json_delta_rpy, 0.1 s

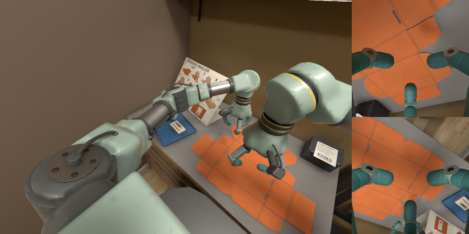R 379 53 259, 0 0 -100, 0 100 0, 47, tips 0 -32 133, 27 16 132, -27 16 132. L 607 164 135, 0 -11 -99, 0 99 -11, 47, tips 0 32 133, 28 -16 133, -28 -16 133. Base. Head 44 43. Camera 89 64 626, 52 50 -69, 69 -72 0

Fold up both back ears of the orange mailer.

{"right": {"grip": 0.34}, "left": {"position": {"x": 0.5, "y": 0.0, "z": -0.3}, "grip": 0.34}, "base": {"forward": 2.9, "left": 8.6, "turn_left": 0.3}}
